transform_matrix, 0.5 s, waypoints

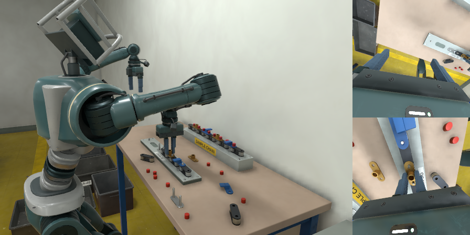R 389 -35 903, 0 0 -100, -99 15 0, 19. L 421 365 1130, 0 0 -100, 0 -100 0, 110. Base. Camera -164 -906 1316, 54 80 -25, 83 -56 0
right matrix: -0.152 -0.988 0.000 0.389 -0.988 0.152 0.004 -0.035 -0.004 0.001 -1.000 0.903; gripper: 0.019
left matrix: 1.000 0.002 0.000 0.421 0.002 -1.000 -0.001 0.365 0.000 0.001 -1.000 1.130; gripper: 0.110
base: 0.000 0.000 0.000

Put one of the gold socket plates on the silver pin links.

right matrix: -0.152 -0.988 0.000 0.389 -0.988 0.152 0.004 -0.035 -0.004 0.001 -1.000 0.902; gripper: 0.033
